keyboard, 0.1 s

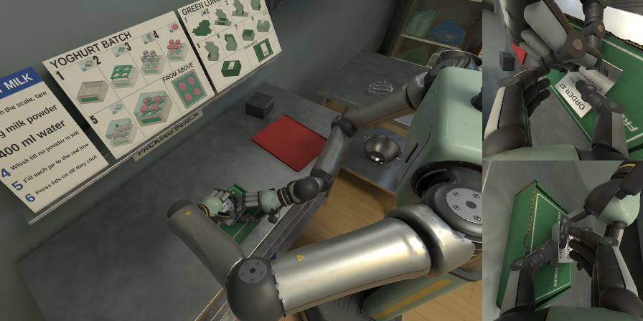R -29 764 426, -89 44 -11, -45 -85 25, 18, tips 0 -18 145, 23 17 146, 0 17 147, -23 17 147. L -75 773 466, 45 66 60, -12 71 -69, 40, tips 0 30 145, 23 -28 146, 0 -28 146, -23 -28 147. Base. Camera 886, -3 76 65, 100 4 0

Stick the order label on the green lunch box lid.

R> x1 L> z11
